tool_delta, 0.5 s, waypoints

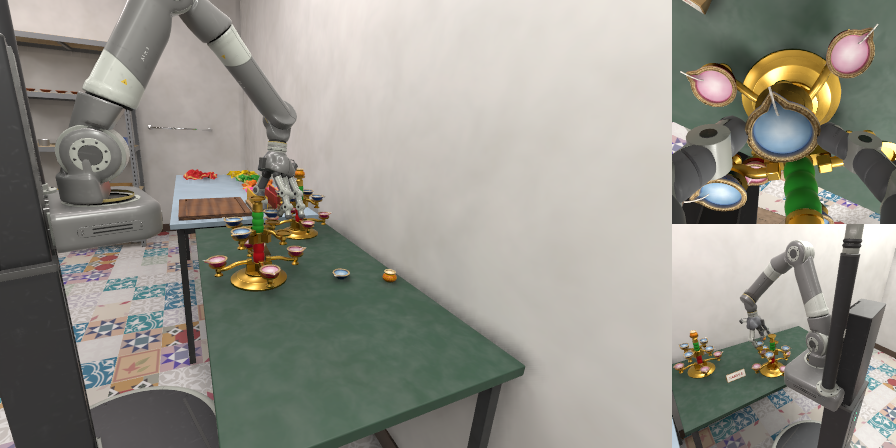R -190 249 996, -6 99 -15, 83 -3 -56, 49, tips 0 -38 176, 30 95 176, 0 34 178, -30 95 176. Base. Camera 455, 1 28 96, 100 -5 0

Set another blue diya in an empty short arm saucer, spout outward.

R502499513500500499485t500508498i500500500m500490498r500500500 B500500500
